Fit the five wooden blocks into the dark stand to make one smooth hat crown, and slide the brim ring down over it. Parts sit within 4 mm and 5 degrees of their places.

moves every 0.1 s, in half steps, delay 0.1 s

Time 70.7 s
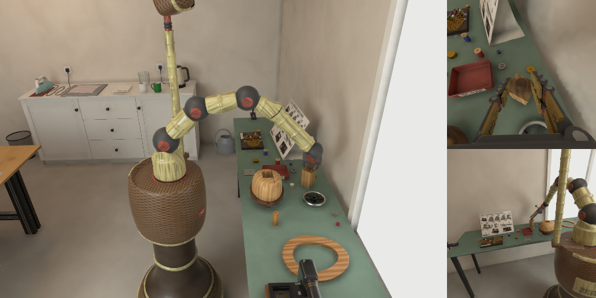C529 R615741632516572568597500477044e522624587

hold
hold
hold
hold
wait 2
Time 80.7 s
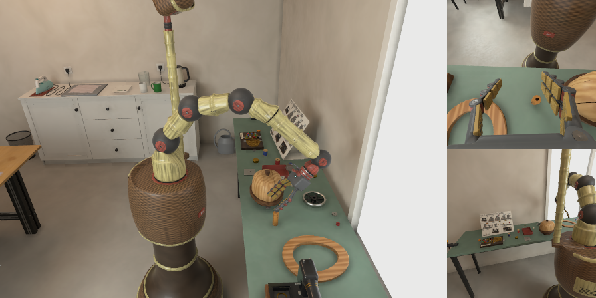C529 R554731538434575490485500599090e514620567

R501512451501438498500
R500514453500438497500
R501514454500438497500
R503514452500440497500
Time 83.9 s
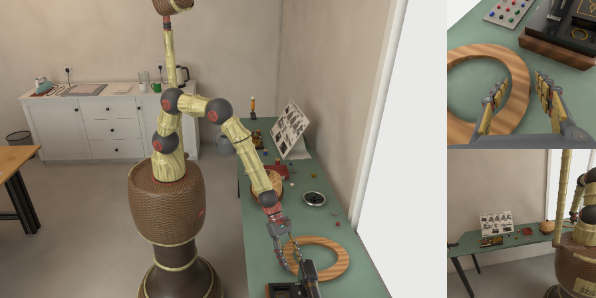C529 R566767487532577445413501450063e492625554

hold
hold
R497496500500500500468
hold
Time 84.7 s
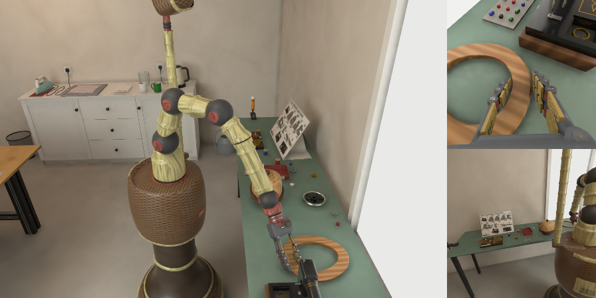C529 R566767486532577445413501450045e493626553

hold
hold
hold
hold
R468496506500506500500
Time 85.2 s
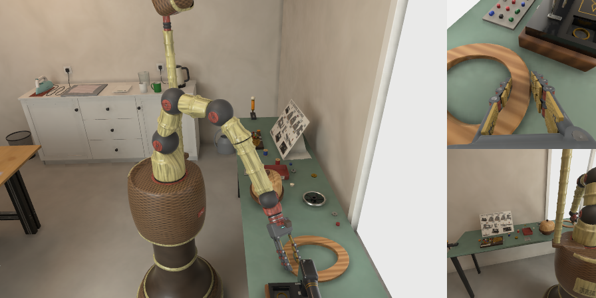C529 R566767486532577445413501450044e493626553

R438494514500514500500
R423494518498516499500
R423494518500516497500
R423496518501516498500
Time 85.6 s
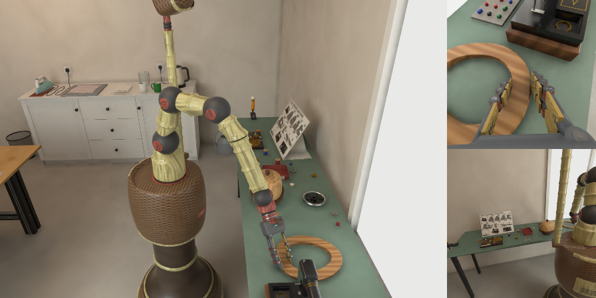C529 R556767489528576442410500457044e489623556

R423496518501518498500
R423498518501518498500
R423496518500518500500
R423496518500518500500
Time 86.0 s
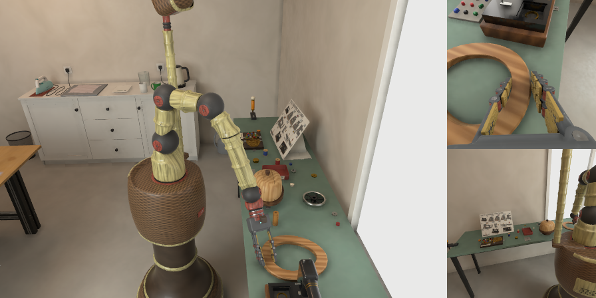C529 R537767493519577439405500470044e482620559

R423494518500518497500
R421496519501518498500
R424496519501518498500
R424498519500518500500
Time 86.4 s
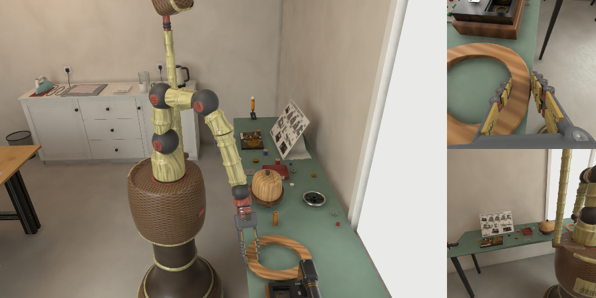C529 R523767496512577437402500482044e478617561

R427496518498518499500
R437498516500514497500
R449498512501512498500
R470496508
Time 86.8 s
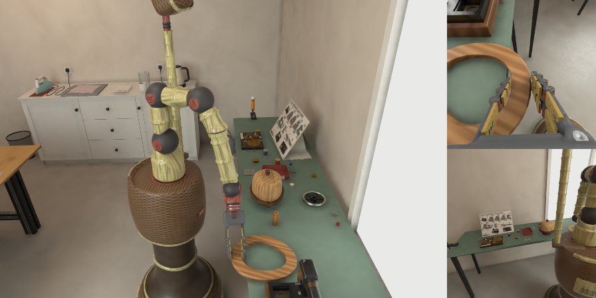C529 R506767500503576436400500495044e473615563

hold
R500498500498500499500
hold
R499496502
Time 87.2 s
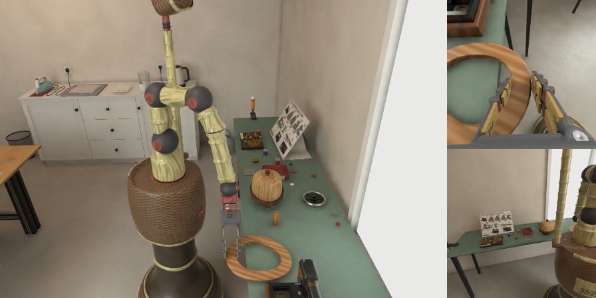C529 R504767501502577436400500497044e473615563

hold
hold
R499496502
hold
hold
R499496502501500498524
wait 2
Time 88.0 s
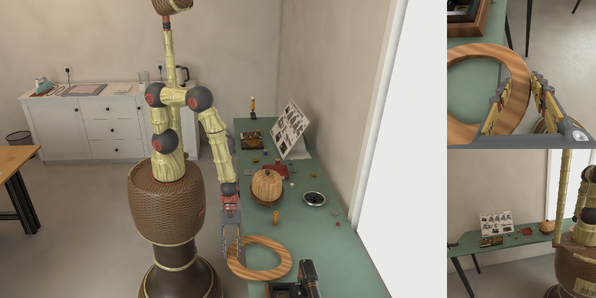C529 R504767501501577436400500497044e473615563

hold
hold
hold
hold
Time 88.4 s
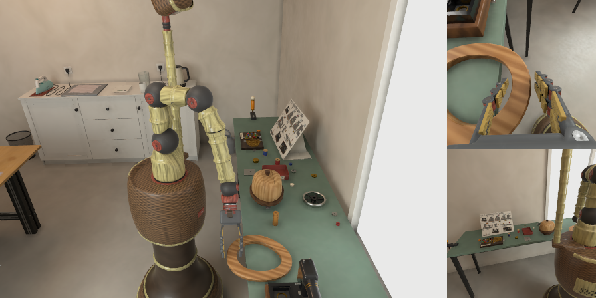C529 R504767501502577436400500497064e473615563

hold
R497494500
R498470506
R496450512501500498494
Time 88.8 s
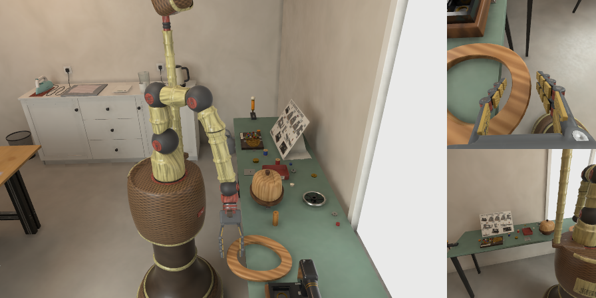C529 R504766501502577436400500497068e473615563

R493452510516498492500
R489470505532494484500
R488484499544490477500
R484494498549486477500
